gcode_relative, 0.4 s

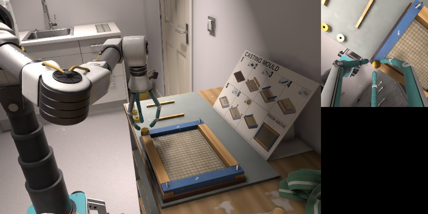R 456 -201 940, 0 1 -100, 8 -100 -1, 42, tips 0 -28 199, 24 14 200, -24 14 199. Base. Camera 315 -1049 1459, 21 86 -47, 96 -27 -6

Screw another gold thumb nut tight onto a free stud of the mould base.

G91 G1 X-0.4 Y37.7 Z7.8 A-0.2 B-0.1 C44.8 S43.4
